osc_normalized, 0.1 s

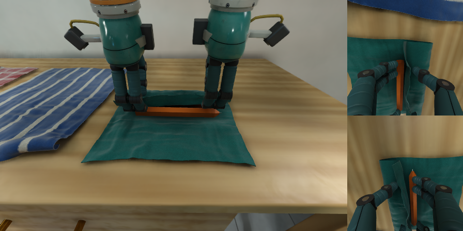R 444 -75 828, 17 -1 -98, -98 6 -18, 29, tips 0 -24 146, 12 23 147, -12 22 147. L 443 71 822, 19 -1 -98, 98 -5 19, 30, tips 0 24 145, 12 -23 146, -12 -23 146. Base. Head 0 38. Camera 188 0 972, 79 0 -61, 0 -100 0

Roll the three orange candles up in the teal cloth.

[0.006, 0.001, 0.004, -0.007, 0.050, 0.000, 0.42, 0.000, 0.007, 0.000, 0.000, -0.007, 0.001, 0.000, 0.000, 0.000, 0.006, -0.003, 0.002, 0.006, 0.051, -0.001, 0.44, 0.000, 0.000, 0.000, 0.000, 0.000, 0.000, 0.000, 0.000, 0.000, 0.000, 0.000, 0.000, 0.000, 0.000]
